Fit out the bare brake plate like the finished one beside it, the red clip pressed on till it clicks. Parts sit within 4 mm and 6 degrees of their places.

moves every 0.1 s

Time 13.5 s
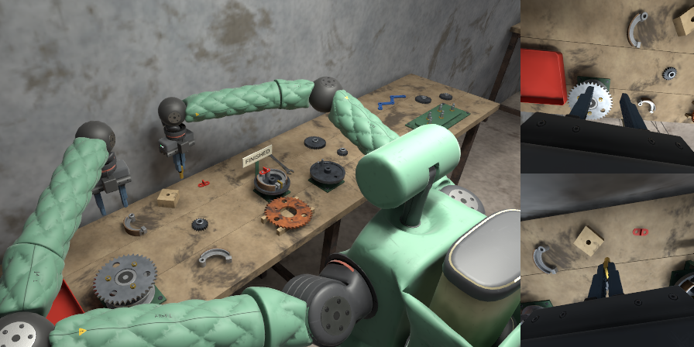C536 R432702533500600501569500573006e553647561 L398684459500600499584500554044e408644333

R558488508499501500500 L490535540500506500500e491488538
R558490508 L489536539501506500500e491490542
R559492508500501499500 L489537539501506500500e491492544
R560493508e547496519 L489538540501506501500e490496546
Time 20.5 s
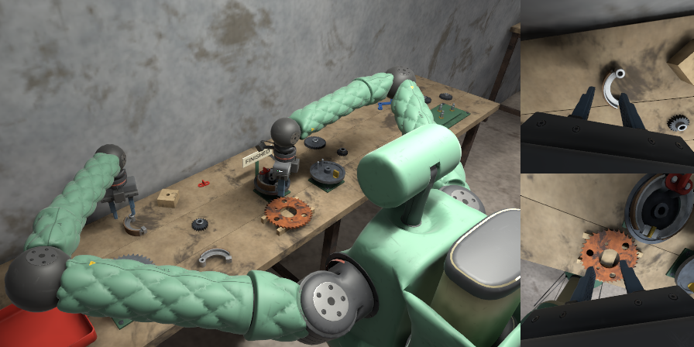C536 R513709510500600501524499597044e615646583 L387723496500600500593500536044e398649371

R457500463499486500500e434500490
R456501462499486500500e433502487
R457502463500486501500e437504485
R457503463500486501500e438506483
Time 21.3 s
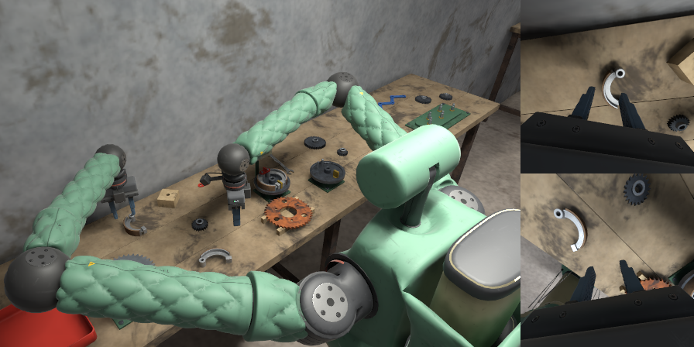C536 R476713479500600501484500599044e564646568 L387723496500600500593500536044e398649371

R465512469500488500500e454516478
R470513474500489500500e461516480
R478514480499491501500e471516485
R485515486499493501500
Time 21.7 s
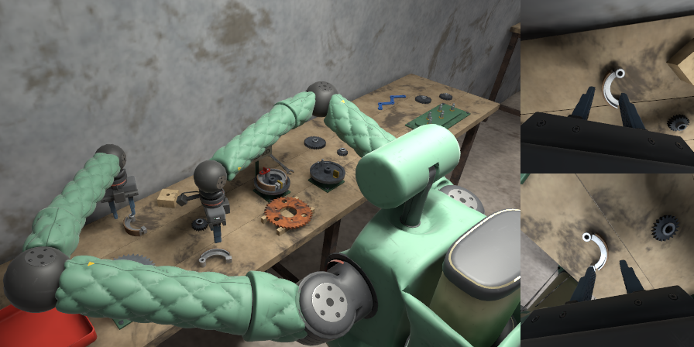C536 R463719468501600500468500595044e549651559 L387723496500600500593500536044e398649371

R492512493500496501500
R497508497500497501500
R500504498
hold
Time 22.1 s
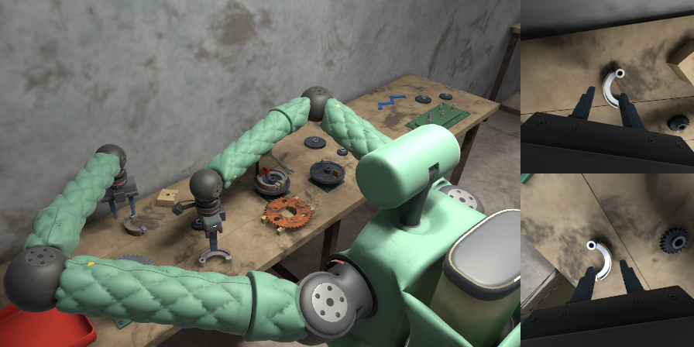C536 R460723466500600500464500593044e546654558 L387723496500600500593500536044e398649371

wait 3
L501498500
R502499501
hold
hold
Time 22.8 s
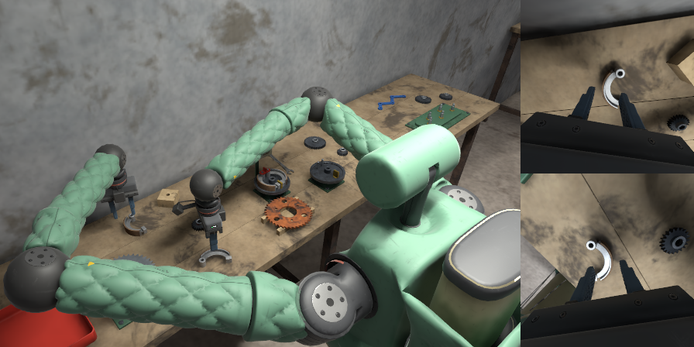C536 R461723466500600500464500593044e546654558 L387723496500600500593500536044e398649371

R502498499
hold
R501499500
R500504500
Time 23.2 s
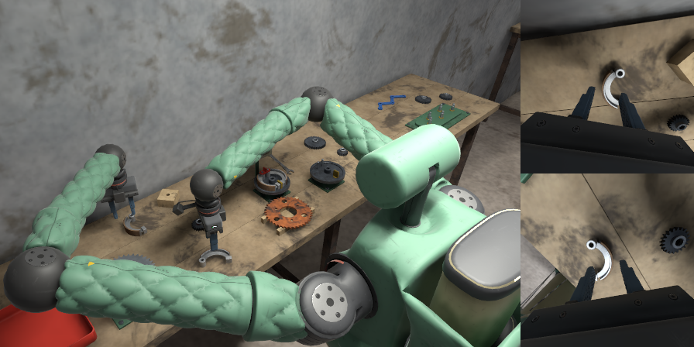C536 R461723466500600500464500593044e546654558 L387723496500600500593500536044e398649371

R500511500
R500520500
R500525501
R501522500
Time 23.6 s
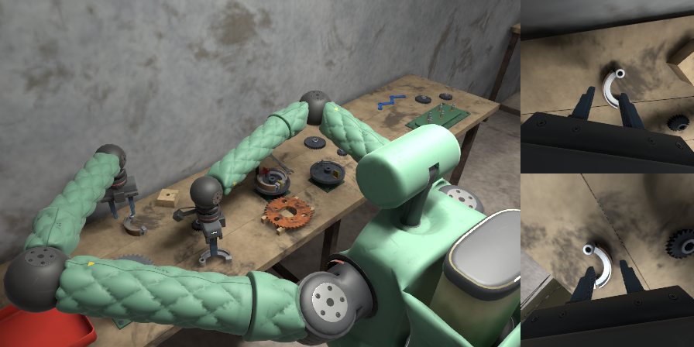C536 R460731466500600500464500593044e545658558 L387723496500600500593500536044e398649371

R501516500500500500460
R501508500500500500460
R501503500500500500460
R502500500500500500464
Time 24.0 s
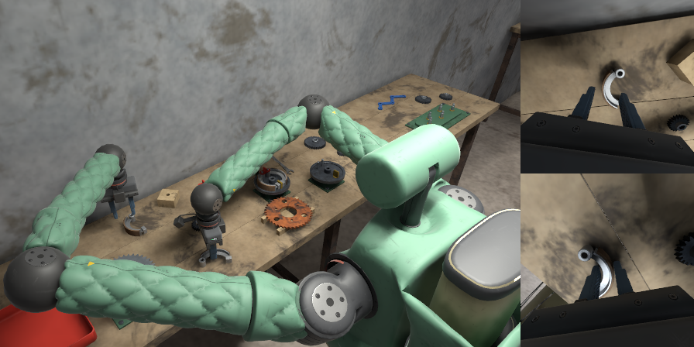C536 R460736466500600500464500593019e544661558 L387723496500600500593500536044e398649371

R502499500
hold
R501498500
R501493500
R501486500
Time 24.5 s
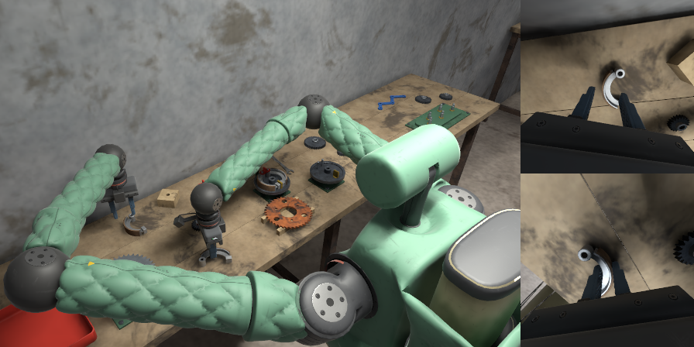C536 R460734466501600500464500593019e544661558 L387723496500600500593500536044e398649371

R501476499e500487497
R502469499e501485497
R501468499
R501474500
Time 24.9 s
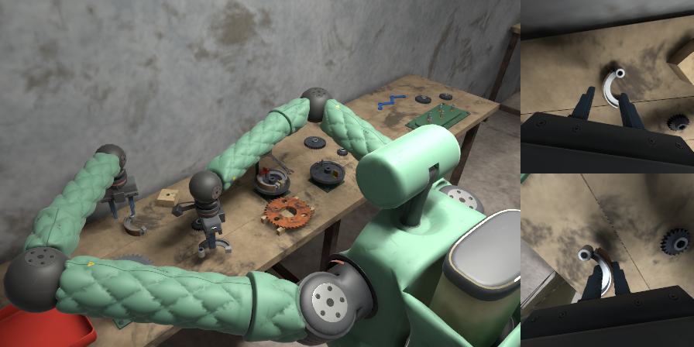C536 R460723466500600500464500593019e545654558 L387723496500600500593500536044e398649371

R501483500
R501489500
R501494500
hold
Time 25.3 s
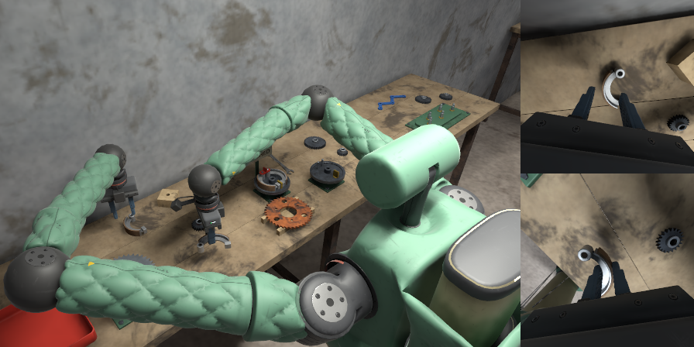C536 R460720466500600500464500593019e546652558 L387723496500600500593500536044e398649371

hold
R503492501500502501500
R507486505500503501500
R516480514500505500500
R526479523500508500500
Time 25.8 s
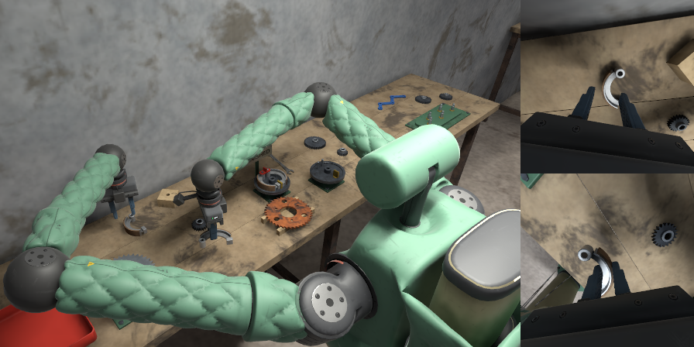C536 R463716469500600500468500595019e550650560 L387723496500600500593500536044e398649371

R534480532500510500500e538492522
R540482537500511500500e546493525
R541486538500510499500e547497524
R541489537500510499500e549499523
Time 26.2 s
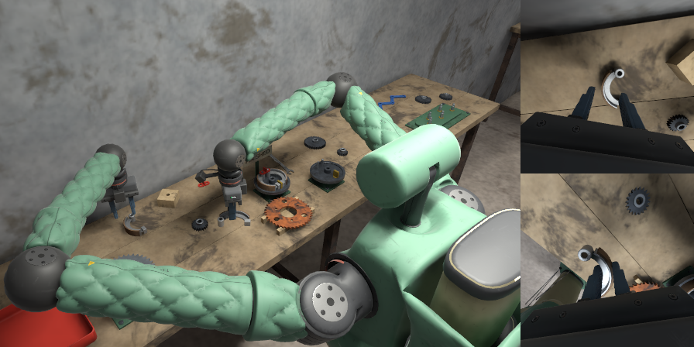C536 R477709483500600500482500598019e569646570 L388723497500600500593500536044e398649371

R541491538500511500500e552500522
R542492539500511500500e554502520
R542493539500511500500e555504518
R543494540500511499500e556505516
